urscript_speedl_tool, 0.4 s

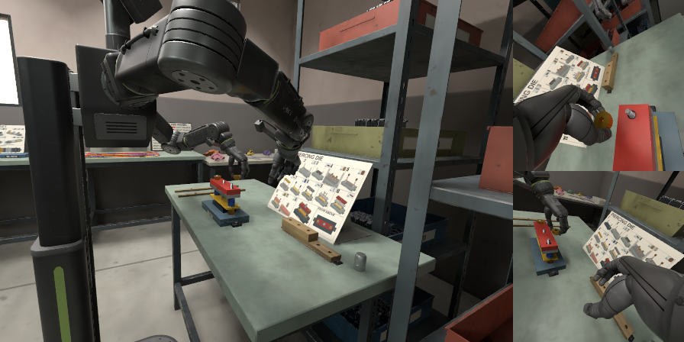R 57 142 689, -34 93 17, 44 0 90, 40, tips 12 13 105, 20 65 106, 5 66 106, -8 34 55, -17 33 50. L -68 195 963, 1 100 1, -93 0 38, 26, tips 12 -19 105, 20 -58 106, 5 -57 105, -8 -35 47, -18 -34 43. Base. Camera 372, 1 18 98, 100 -4 0

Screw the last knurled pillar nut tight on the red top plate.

speedl(in_tool([0.000, 0.000, 0.000, 0.00, 0.00, 0.00]), a=5) # right
rq_move(128) # right
set_thumb([0.000, 0.000, 0.000]) # right
set_index([0.000, 0.000, 0.000]) # right
set_middle([0.000, 0.000, 0.000]) # right
set_ring([0.000, 0.000, 0.000]) # right
set_little([0.000, 0.000, 0.000]) # right
speedl(in_tool([0.052, 0.006, 0.013, 0.01, 0.00, 0.18]), a=5) # left
rq_move(220) # left
set_thumb([0.000, 0.000, 0.000]) # left
set_index([0.000, 0.000, 0.000]) # left
set_middle([0.000, 0.000, 0.000]) # left
set_ring([0.000, 0.000, 0.000]) # left
set_little([0.000, 0.000, 0.000]) # left
set_base([0.000, 0.000, 0.000])
